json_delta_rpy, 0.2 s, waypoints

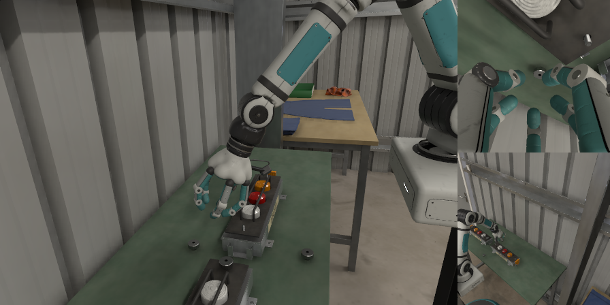R 586 210 104, 39 15 -91, 18 96 23, 44, tips 0 -30 146, 28 -9 146, 17 25 147, -18 24 146, -28 -9 146. Base. Camera 338 824 490, 29 -89 -35, -95 -30 -4

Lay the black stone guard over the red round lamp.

{"arm": {"position": {"x": 6.8, "y": 16.8, "z": -10.0}, "rotation": {"roll": -2.7, "pitch": -3.3, "yaw": 9.1}, "thumb": {"thumb_x": 0.0, "thumb_y": 0.1, "thumb_z": 0.0}, "index": {"index_x": 1.0, "index_y": -0.2, "index_z": 0.4}, "middle": {"middle_x": 0.7, "middle_y": 0.2, "middle_z": -0.4}, "ring": {"ring_x": 0.2, "ring_y": -0.1, "ring_z": 0.0}, "little": {"little_x": -0.2, "little_y": -0.4, "little_z": -0.6}}, "base": {"forward": 0.1, "left": 0.1, "turn_left": 0.0}}
